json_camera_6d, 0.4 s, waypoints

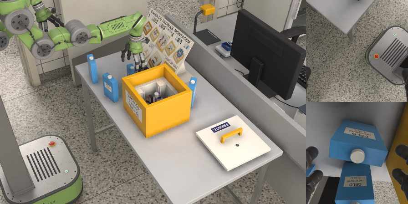R -108 -197 1946, -13 76 64, 61 57 -55, 100, tips 18 -58 147, 18 58 147, -18 58 147, -18 -58 147. L -543 -375 2042, 36 78 52, -35 63 -69, 126, tips 18 74 147, 18 -74 147, -18 -74 147, -18 74 147. Base. Camera 1355, 1 -73 -68
{"right": {"position": [-0.108, -0.197, 1.946], "rotation": [0.782, -0.322, 0.534, 0.611, 0.569, -0.551], "gripper": 0.100, "thumb": [0.018, -0.058, 0.147], "index": [0.018, 0.058, 0.147], "middle": [-0.018, 0.058, 0.147], "ring": [-0.018, -0.058, 0.147]}, "left": {"position": [-0.543, -0.375, 2.042], "rotation": [0.865, -0.062, -0.498, -0.354, 0.627, -0.694], "gripper": 0.126, "thumb": [0.018, 0.074, 0.147], "index": [0.018, -0.074, 0.147], "middle": [-0.018, -0.074, 0.147], "ring": [-0.018, 0.074, 0.147]}, "base": [0.000, 0.000, 0.000]}

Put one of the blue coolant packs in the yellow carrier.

{"right": {"position": [-0.108, -0.196, 1.946], "rotation": [0.782, -0.323, 0.533, 0.611, 0.568, -0.552], "gripper": 0.101, "thumb": [0.018, -0.058, 0.147], "index": [0.018, 0.058, 0.147], "middle": [-0.018, 0.059, 0.147], "ring": [-0.018, -0.058, 0.147]}, "left": {"position": [-0.543, -0.375, 2.042], "rotation": [0.865, -0.063, -0.498, -0.354, 0.627, -0.694], "gripper": 0.126, "thumb": [0.018, 0.074, 0.147], "index": [0.018, -0.074, 0.147], "middle": [-0.018, -0.074, 0.147], "ring": [-0.018, 0.074, 0.147]}, "base": [0.000, 0.000, 0.000]}
